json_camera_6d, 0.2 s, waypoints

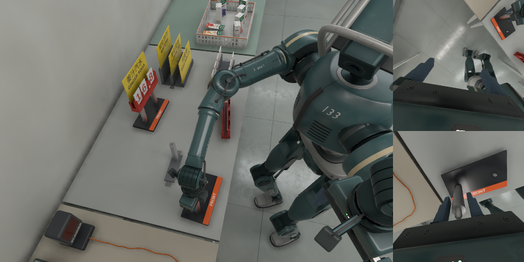R -3 251 917, 7 57 82, 43 -76 49, 38. L 259 186 477, 7 57 82, -26 -78 57, 110. Base. Camera 1822, -7 -57 -82
{"right": {"position": [-0.003, 0.251, 0.917], "rotation": [-0.902, -0.315, 0.297, 0.426, -0.762, 0.487], "gripper": 0.038}, "left": {"position": [0.259, 0.186, 0.477], "rotation": [-0.963, 0.252, -0.097, -0.261, -0.782, 0.566], "gripper": 0.110}, "base": [0.000, 0.000, 0.000]}

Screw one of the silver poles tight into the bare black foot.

{"right": {"position": [-0.003, 0.251, 0.916], "rotation": [-0.992, 0.129, -0.003, -0.107, -0.811, 0.575], "gripper": 0.038}, "left": {"position": [0.259, 0.185, 0.477], "rotation": [-0.963, 0.252, -0.097, -0.261, -0.782, 0.566], "gripper": 0.110}, "base": [0.000, 0.000, 0.000]}
